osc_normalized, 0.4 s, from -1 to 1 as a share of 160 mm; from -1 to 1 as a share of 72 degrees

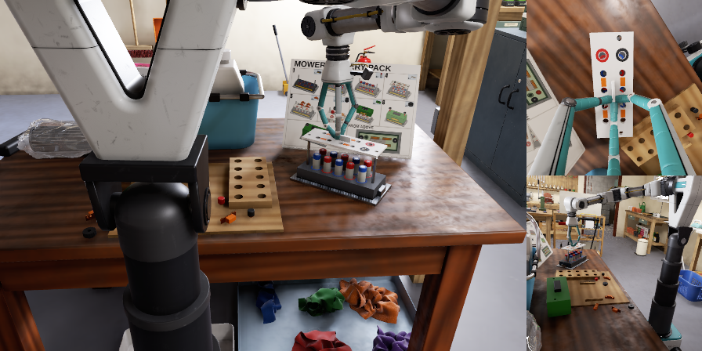R 622 -326 148, -7 -7 -100, -44 90 -3, 0, tips 0 -9 198, 6 3 199, -3 1 198. Base. Camera -447 -154 596, 88 2 -47, 3 -100 0

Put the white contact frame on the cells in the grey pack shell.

[-0.002, -0.005, -0.029, 0.000, 0.000, 0.000, 0.84, 0.000, 0.000, 0.000, 0.000, 0.000, 0.000, -0.007, 0.000, 0.006, 0.000, 0.000, 0.000]
